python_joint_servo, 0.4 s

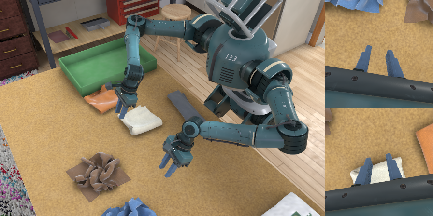R joints 99 29 -102 96 -104 75 69, 547 -109 79, 37 -3 -93, -1 -100 3, 30. L joints 107 55 -114 111 -108 60 60, 527 240 78, 47 -4 -88, -4 -100 3, 32. Torso joints 278. Base. Camera 871 787 999, -37 -62 -69, -86 51 1
right.servo_j([1.730, 0.513, -1.782, 1.672, -1.812, 1.309, 1.211])
right.gripper.move(0.030)
left.servo_j([1.871, 0.959, -1.983, 1.934, -1.888, 1.051, 1.054])
left.gripper.move(0.032)
torso.move(0.278)
base.move(0.000, 0.000, 0.000)

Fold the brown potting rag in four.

right.servo_j([1.687, 0.322, -1.776, 1.484, -1.951, 1.225, 1.278])
left.servo_j([1.816, 0.832, -1.963, 1.748, -1.862, 0.974, 0.994])
